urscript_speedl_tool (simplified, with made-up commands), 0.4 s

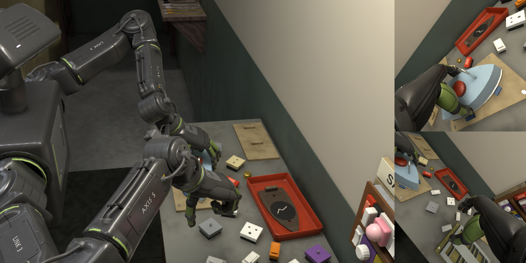R 42 630 646, 0 100 0, 87 0 49, 68, tips 15 5 125, 24 88 126, 6 88 126, -10 40 66, -21 39 59. L 14 730 941, 1 99 10, -99 2 -15, 86, tips 15 4 124, 23 -96 125, 6 -98 125, -10 -43 56, -22 -42 51. Base. Camera 782, 1 55 84, 100 -3 0

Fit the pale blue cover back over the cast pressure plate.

right: speedl(in_tool([0.000, 0.000, 0.000, 0.00, 0.00, 0.00]), a=5)
right: rq_move(74)
right: set_thumb([0.000, 0.000, 0.000])
right: set_index([0.000, 0.000, 0.000])
right: set_middle([0.000, 0.000, 0.000])
right: set_ring([0.000, 0.000, 0.000])
right: set_little([0.000, 0.000, 0.000])
left: speedl(in_tool([0.000, 0.001, -0.003, 0.00, 0.00, 0.00]), a=5)
left: rq_move(20)
left: set_thumb([-0.004, 0.086, 0.000])
left: set_index([0.003, -0.050, -0.003])
left: set_middle([-0.001, -0.038, 0.000])
left: set_ring([0.000, 0.000, 0.000])
left: set_little([0.000, 0.000, 0.000])
set_base([0.000, 0.000, 0.000])
